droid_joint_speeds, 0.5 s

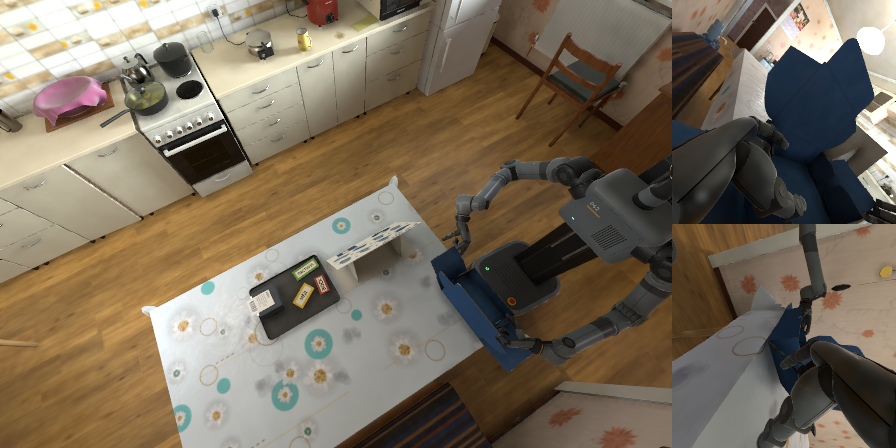R joints -3 43 -3 120 77 -58 -91, 539 -231 79, 68 12 -72, -9 99 8, 62, tips 17 -8 124, 28 99 126, 6 44 75, -13 40 67. L joints 0 22 -1 101 92 -49 22, 561 141 78, 3 -99 -11, -99 -4 10, 46, tips 17 -4 123, 27 -89 125, 6 -43 75, -13 -40 67. Torso joints 595. Base. Camera 1182 34 1403, -13 -43 -89, -90 42 -7

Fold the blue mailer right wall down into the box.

[0.46, 0.02, -0.22, -0.13, 0.10, -0.35, 0.56, 0.24, 0.000, -0.007, -0.001, 0.001, 0.009, -0.005, 0.000, 0.000, 0.000, 0.000, 0.000, 0.000, 0.00, 0.00, 0.00, 0.00, 0.00, 0.00, 0.00, 0.49, 0.000, 0.000, 0.000, 0.000, 0.000, 0.000, 0.000, 0.000, 0.000, 0.000, 0.000, 0.000, 0.000, 0.000, 0.000, -0.002]
